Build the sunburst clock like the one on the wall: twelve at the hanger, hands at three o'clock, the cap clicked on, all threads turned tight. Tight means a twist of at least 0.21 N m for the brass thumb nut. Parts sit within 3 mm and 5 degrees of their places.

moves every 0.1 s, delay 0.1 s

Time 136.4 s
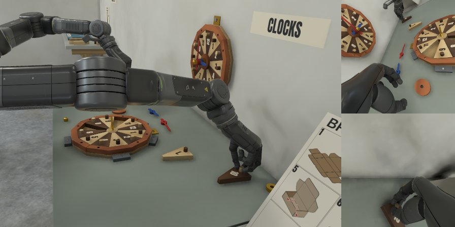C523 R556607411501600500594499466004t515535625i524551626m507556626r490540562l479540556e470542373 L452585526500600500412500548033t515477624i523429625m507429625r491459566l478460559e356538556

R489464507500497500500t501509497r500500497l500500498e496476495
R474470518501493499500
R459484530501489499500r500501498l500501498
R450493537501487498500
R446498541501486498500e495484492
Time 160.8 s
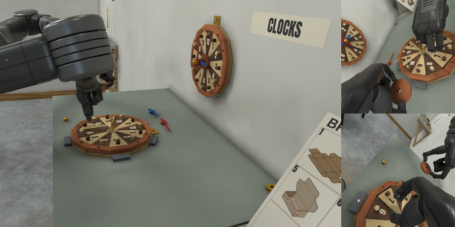C523 R437595458513599497470507595030t515524624i523569625m506570625r490540566l479539560e466524366 L438585504501600499411501546030t516484608i516422609m507455564r490457556l478458551e350536556

R493500506501496499500e500500511
R498500499
hold
hold
R499506499500501500500t500501500i500499500m500498500
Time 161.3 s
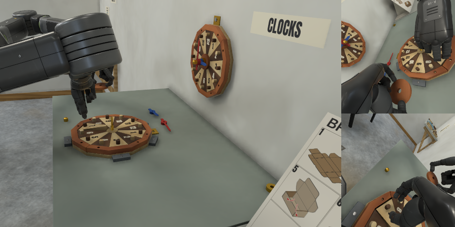C523 R432596463515599498463507593030t515524624i523569625m506570625r490540566l479539560e466524374 L438585505500600500412501548030t516484608i516422609m507455564r490457556l478458551e350536556

R499512498500503500500t500504500i500496500m500495500
R499516496
R499515497500502499500t500504500i500496500m500495500
R499514498t500503500i500496500m500495500
R499509499t500503500i500496500m500495500
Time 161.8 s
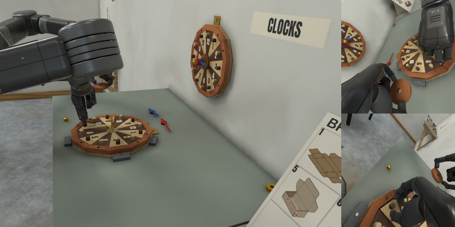C523 R432601463515599498465507594023t515528624i523565625m506565625r490540566l479539560e467527375 L438585505500600500412501548030t516484608i516422609m507455564r490457556l478458551e350536556

R500504499t500503500i500496500m500495500
Rt500503500i500496500m500495500
Rt500503500i500496500m500495500
Rt500503500i500496500m500495500
Rt500504500i500495500m500495500
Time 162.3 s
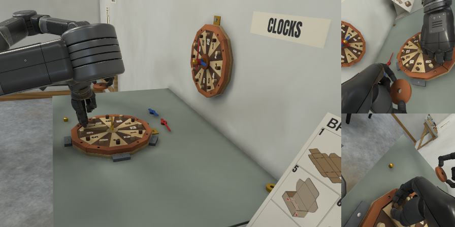C523 R432604463516599498466508594011t515532624i523559625m506557625r490540566l479539560e467528376 L438585505500600500412501548030t516484608i516422609m507455564r490457556l478458551e350536556

Rt500502500i500495500m500500499
Rt500499500i500495500
R499500498t500502500i500499500m500497499
R499499498t500507498i500499499m500494499r500500499l500500499
R499493499r500500497l501500497
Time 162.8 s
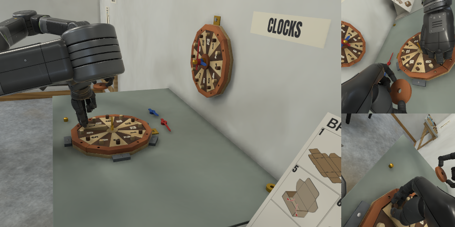C523 R432604463516599498466508594007t515533625i524554626m507556625r490540566l479539560e467528376 L438585505500600500412501548030t516484608i516422609m507455564r490457556l478458551e350536556

R499487499i499499499m499495498
R500484499501500503500i499498499r500500497
R500485499501500506500r500500497l500500498e499497492
R500489499502499510500l500500498e501504489
R500492500502499514500
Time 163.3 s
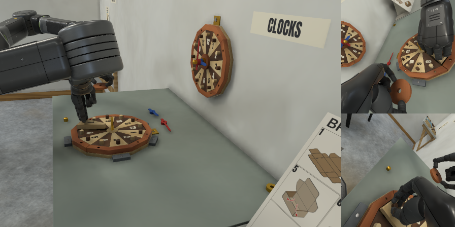C523 R432600463512599498466506594005t515534624i523554625m506554626r490540562l479539557e467527373 L438585505501600500412501548030t516484608i516422609m507455564r490457556l478458551e350536556

R500494500502499516500t500506498r500501498l500501498
R501495500502499516500t500507498
R500496500502499512500r500501498l500501498
R500497499501499507500
R499498499r499501498l500501499
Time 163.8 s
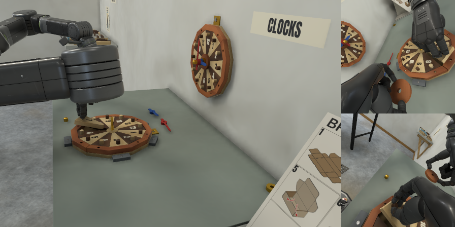C523 R431597463488599501464494593005t515535624i523554625m506554626r490541559l479540554e469536367 L438585505500600500412501548030t516484608i516422609m507455564r490457556l478458551e350536556

Ri499497499l500501499
Rm500495498
Rr500501499
Rt500508498
Rl500500499
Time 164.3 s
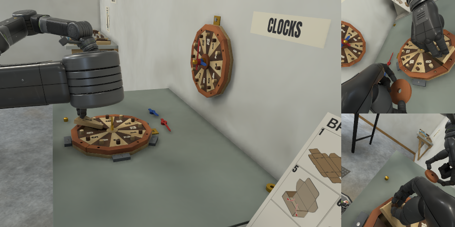C523 R431597463486599501464494593005t515534624i523554625m506554626r490542557l478541552e469537367 L438585505501600500412501548030t516484608i516422609m507455564r490457556l478458551e350536556

hold
R499499497r500501499
hold
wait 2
R499499499502500498500
R498499499503499495500
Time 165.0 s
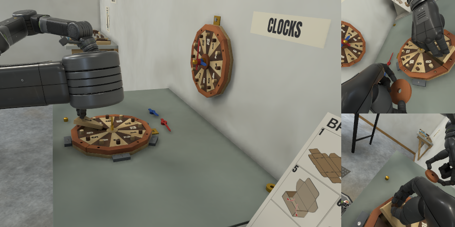C523 R431597463486599501464494593005t515535624i523554625m506554626r490543556l478541551e469537367 L438585505500600500412501548030t516484608i516422609m507455564r490457556l478458551e350536556

R497499499503498493500
R497500499502497493500
R498503499
R499507499501500498500
R500507498500500499500e500499502
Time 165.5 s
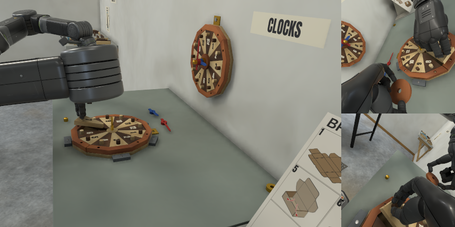C523 R431597463495600505460494592005t515535624i523554625m506554626r490543556l478541551e468535367 L438585505501600500412501548030t516484608i516422609m507455564r490457556l478458551e350536556

R502506498500500498500
R504503498500500498500
R504502498500500497500
R504501498500500497500
R502500498500500497500
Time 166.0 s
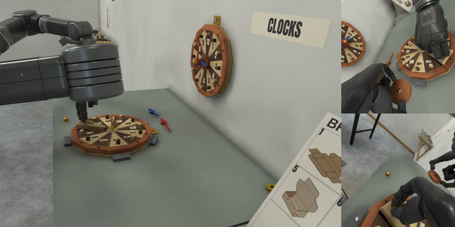C523 R432600463498600505460495592005t515535624i523554625m506554626r490543556l478541551e468535368 L438585505500600500412501548030t516484608i516422609m507455564r490457556l478458551e350536556

R500503499499500496500
R498506499499500495500
R497509499499500494500
R497509499499500494500t499508497i500497499
R497506499500500495500e499493507
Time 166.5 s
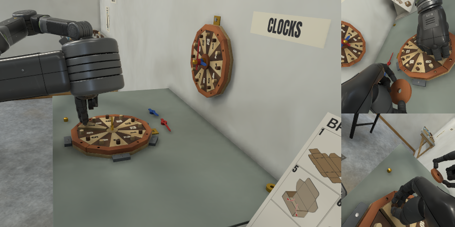C523 R433603463505600504460499592005t515535624i523554625m506554626r490543556l478541551e468533370 L438585505500600500412501548030t516484608i516422609m507455564r490457556l478458551e350536556

R498502499
hold
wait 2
Rt499504499i500499500m500497499
R500498499t500499500i500499500m500499500
Ri500501500m500501500
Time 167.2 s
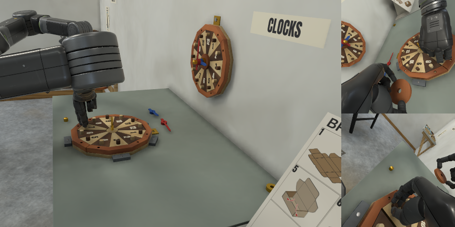C523 R432605463509599503460501592005t515535624i524554625m506554626r490543556l478541551e468531372 L438585505500600500412501548030t516484608i516422609m507455564r490457556l478458551e350536556

Rt500499500i500502500m500502500
R499496499t500498500i500503500m500503500
R499493498t500497500i500503500m500503500
R500486497500501500500t500492500i500510500m500512499r500498503l500500501
R504482494500502500500t500489500i500513500m500514499r500499503l501498505 L500499497
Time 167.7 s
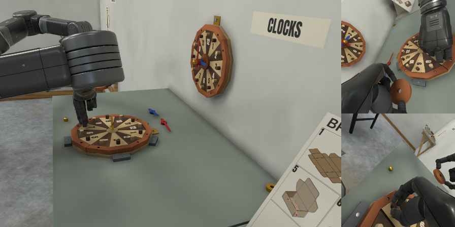C523 R432604463509599503460501592010t515532624i524557625m506557626r490543556l478541551e468530372 L438585505500600500412501548030t516484608i516422609m507455564r490457556l478458551e350536556

R514482483500507501500t500492500r500498507l500499504 L503500491499496500500
R524486470499512502500t500497500i500506500e495493459 L506502482499490501500
R531488462499515502500m500501500r500500504l501498503e492495451 L511505469499482501500
R532489460500516502500i500501500r500500502l501499503e489498449 L516507457499476501500e545487491
R533489459500517502500r500500502l501499503e486501448 L519509450498471501500t500488497i501510498m500499499e560497487
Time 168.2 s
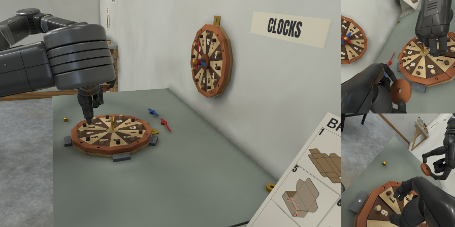C523 R441596453508600502474501596033t515522624i524570625m506571625r490541563l478540556e465527357 L440586499500600499407500536030t516484608i516422609m507455564r490457556l478458551e356533555

R535488457500518502500e482504446 L521509445497467500500e576510480
R537486455500518503500l500500501e478505447 L523509442496464499500e585510467
R539486452500520503500r500499501l500500501e474508447 L524510438496463498500
R541485450500521502500e471509449 L522509441497465498500
R540486450500520502500e472512458 L515507457498474498500
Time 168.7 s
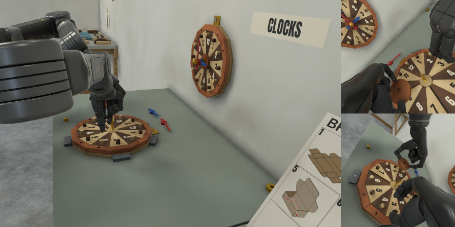C523 R457591434504600500501499600033t515523624i524571625m506571625r490541565l479539559e456529330 L450591475501600494401500487030t516483608i516421610m507454563r490457556l478458551e393534542

R536487455500518502500e474512464 L508503474498483499500
R525490469500513502500e482509477 L503500490
R514493484500508501500e490503489
R505496495e496501496
hold
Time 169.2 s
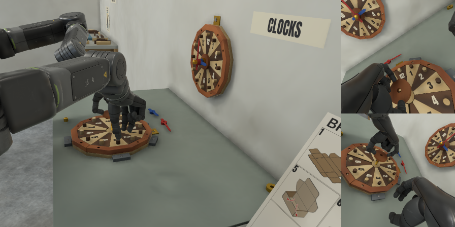C523 R474585413500600501531499595033t515523624i524571625m506571625r490540566l478539560e445534315 L456594459504600492410500456030t516483608i516421610m507454563r490457556l478458551e409534527

hold
hold
L498499500
hold
hold
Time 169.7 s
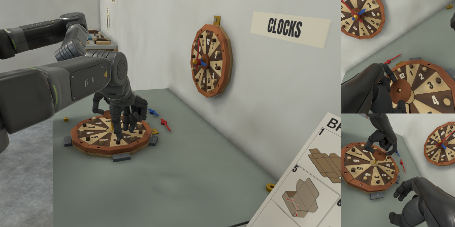C523 R475585412500600501532499595033t515523624i524571625m506571625r490540566l478539560e444534314 L456594459504600492410500456030t516483608i516421610m507454563r490457556l478458551e409534527

R498499503
hold
hold
L499499501
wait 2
L499500501500499498500
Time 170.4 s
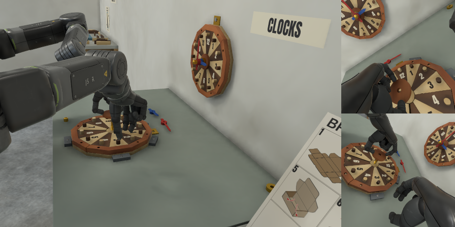C523 R474585413500600501532499595033t515523624i524571625m506571625r490540566l478539560e445534315 L456594459504600492410500456030t516483608i516421610m507454563r490457556l478458551e409534527

L499501502500499497500
L498503502
L499503502
L499504501
L499505501
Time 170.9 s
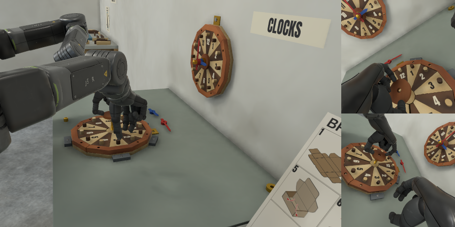C523 R474585413500600501532499595033t515523624i524571625m506571625r490540566l478539560e445534315 L456595459507599492410503456030t516483608i516421610m507454563r490457556l478458551e409535528

L498510500
L499514500
L499514500
L499512501
L499509501
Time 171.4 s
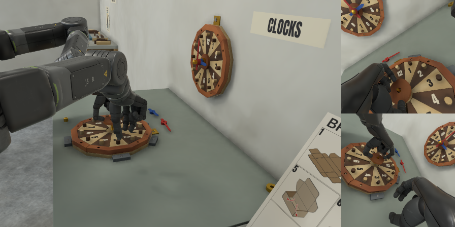C523 R474585413500600501532499595033t515523624i524571625m506571625r490540566l478539560e445534315 L457601459507599492410503456030t516483608i516421610m507454563r490457556l478458551e410539527

L499507501
L499507500
L498508500
L498508501
L499506501
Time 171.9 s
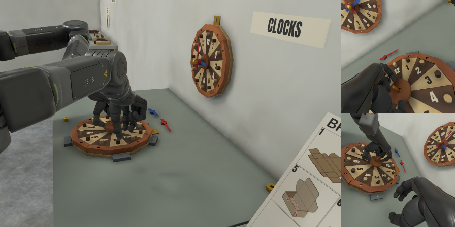C523 R474585413500600501532499595033t515523624i524571625m506571625r490540566l478539560e445534315 L457605459507599492410503456030t516483608i516421610m507454563r490457556l478458551e410542527

L499504501
L499502500
hold
hold
L499499501i502512497
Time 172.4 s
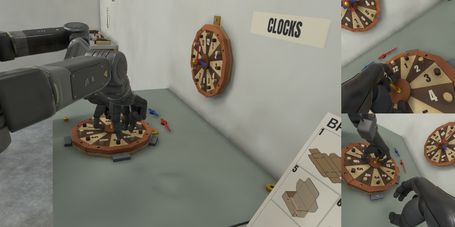C523 R474585413500600501532499595033t515523624i524571625m506571625r490540566l478539560e445534315 L457608459507599492410503456030t516483608i516421610m507454563r490457556l478458551e411543527

hold
hold
hold
hold
Rt500496501i499505501m500496498
Rt500486502i497517502m499483487
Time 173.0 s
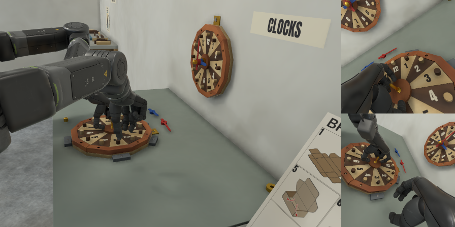C523 R474585413500600501532499595033t515523624i524571625m506571625r490540566l478539560e445534315 L457608459507599492410503456030t516483608i517421610m507454563r490457556l478458551e411543527

Rt500475501i495525501m499474467
Rt500471499i494525499m500478458
Rt500478497i494519496m501489467
Rt500488497m501498483
Rm500499494
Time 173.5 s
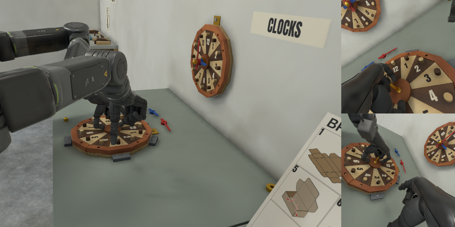C523 R474585413500600501532499595067t515491624i517602625m506543580r490540566l478539560e445534315 L457608459507599492410503456030t516483608i517421610m507454563r490457556l478458551e411543527

Rm500501495
hold
hold
R506500500500504500500t500507502i499493502 Lt500491498i500510497
R516502498501509502500t500513502i499486502 Lt500497499i500504499
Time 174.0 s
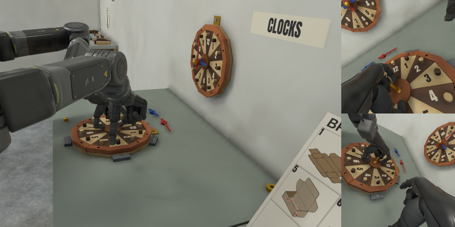C523 R475585413500600501532499595071t515488623i516605624m506544574r490540566l478539560e445534315 L457608459507599492410503456030t516483608i517421610m507454563r490457556l478458551e411543527

R535505495502519504500t500516501i500483501 Lt500500501i500500501
R552508491504527505500t500512500i500487500 L499498500t500501502i501499503
R563511489505533506500t500509500i500490500 Lt499502503i500497504
R565512489506534505500t500505500e511497513 Lt500505506i500495507m500501502r500501502l500501501
R565511489506535504500t500502500i500499500 L499497501t499506508i499496507m500502506r500503503l501502503
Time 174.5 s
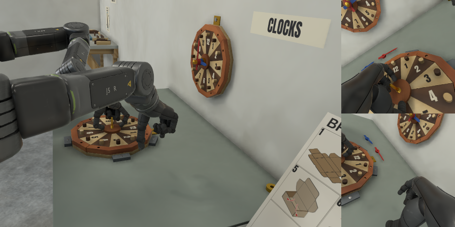C523 R497589409493599508567499575043t515507625i515584625m506544574r490540566l478539560e447535317 L457607459507599492410503456033t515485610i516419613m507454563r490457556l478458551e411543527

R565510489507535503500t500505500i500496500m500500499r500500499l500500499 L498493501t500505506i499496505m500502507r500502506l501502506
R564511488508535503500t500501500i500499500m500499500r500501500l501500500 L498486502t500503503m500501507r500501505l500500504
R565511488508536502500t500499500 L497481505501503500500t500503501m499500506l500500503
R565511488508536500500t500504500i500495500m500500499r500500499l500501500e519502528 L492481518501511501500t500502501r500500502l500500502e477484522
R564510489508535499500t500501500i500501500m500501500r500499500e520503533 L486482533502520501500i500499500r500500502e457486540
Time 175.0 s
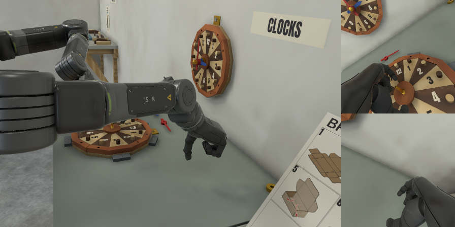C523 R530596403496597524597498523038t515509625i515581625m506543574r490541566l479539559e455535326 L456602461507600493409503458041t515492618i515414619m506457572r490459563l478460557e409541528

R564510490508535498500t500502500i500498500e521507537 L480481548502527501500m500500501r500500502e434488553
R562510491508535497500i500503500m500500501r500500501l500500501e522512542 L477480554503532501500r500500502l501500501e420494552
R559510491507533496500e520515546 L477479555503533501500r500500502e417496543
R554509491507531496500e518517550 L478480552503532501500e422496529
R542507493505524496500 L479480549503530501500l500501501
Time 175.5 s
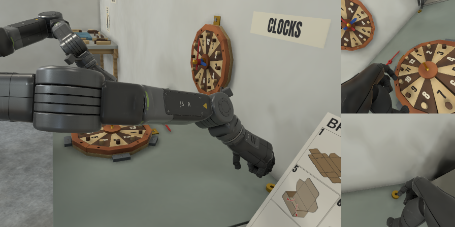C523 R562601399516593534594496466036t515512625i515581625m506544574r490540566l478539560e465539345 L446593485501600495400502506042t515492618i515414619m506457574r490459566l479460559e378536550

R528505495503517497500 L480481548504530500500
R515502497501509498500 L483483541503526500500
R506500499 L487488529502519500500
R501499500500501499500 L492493515501511500500
hold
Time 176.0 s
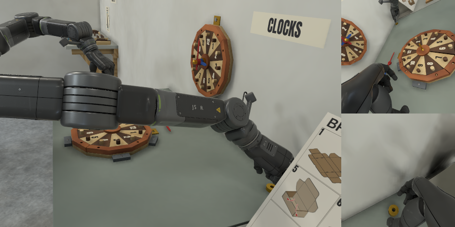C523 R573603397526591533585495447036t515512625i515582625m506544574r490540566l478539560e469545359 L438585504500600499411501545042t515492618i515414619m506457574r490459566l479461560e351538557

hold
hold
hold
L499499500
R500498498
R500498498
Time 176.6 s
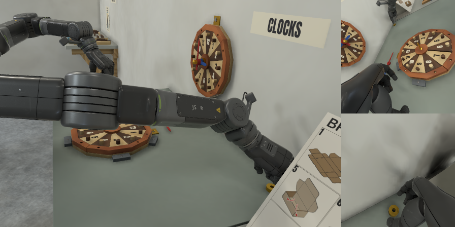C523 R573603397526591533585495447036t515512625i515582625m506544574r490540566l478539560e469545360 L438585505500600500412500547042t515492618i515414619m506457574r490459566l479461560e350539557

hold
hold
R500505499t500505500i500495500
R500512498
R500517498501500500500i500495500
R500517499t500504500i500495500
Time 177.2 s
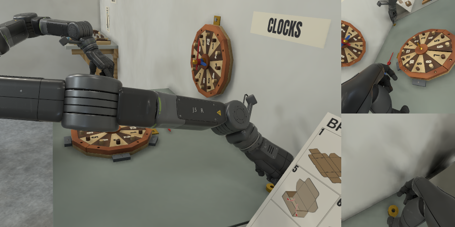C523 R573606396526591533585495447031t515515625i515578626m506544574r490540566l478539560e469547360 L438585505500600500412500547042t515492618i515414619m506457574r490459566l479461560e350539557

R500514499t500504500i500495500
R499510500t500504500i500494500
R499504500t500505500i500494500
Rt500505500i500494500
R499501499t500505500i500494500
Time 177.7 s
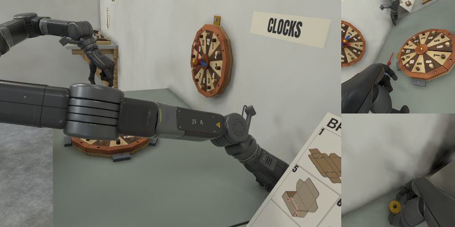C523 R574612396526590534585495447023t515520625i515571626m506544574r490540566l478539560e469551361 L438585505500600500412500547042t515492618i515414619m506457574r490459566l479461560e350539557

R499502499t499506500i500494500
Rt499506500i500494500
Rt499507500i500494500
Rt499504499i500496499
Rt499509498i501493498m500500499r500500498l501500498
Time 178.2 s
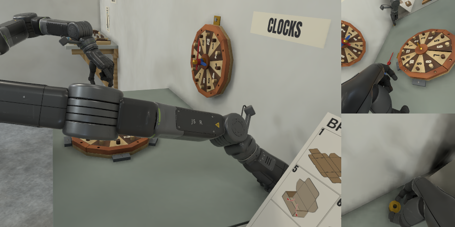C523 R573612396526590534585495447016t516523625i515565626m506544574r490540566l478539560e469551361 L438585505500600499412500547042t515492618i515414619m506457574r490459566l479461560e350539557

Rt500513496i502489496m500500497r500500497
R500498499l501500497
R500492499t500514497i502489497m500500497r500500497
R496480501500498500500m500500497r500500497l501500497
R487467505500495500500t501509498i501492498m500500497r500500497e496475481
